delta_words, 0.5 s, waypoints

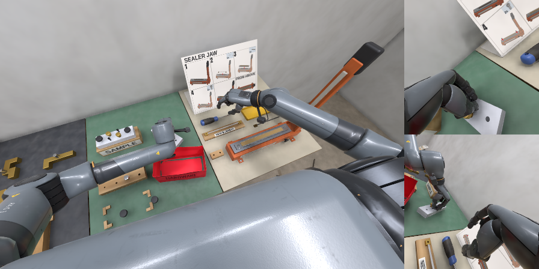R 104 541 442, -35 92 18, -82 -39 42, 24, tips 16 19 123, 26 73 125, 6 44 75, -13 40 67. L -157 671 394, 0 100 2, 32 2 -95, 1, tips 17 -36 124, 24 -56 125, 6 -52 125, -14 -43 57. Base. Camera 718, 0 87 50, 100 0 0

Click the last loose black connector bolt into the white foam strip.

R right 0 close 1t500500500i500500500m500500499r500500500 L up 1 near 1 open 17t500507500i501491499m500487499r500502505 B500500501
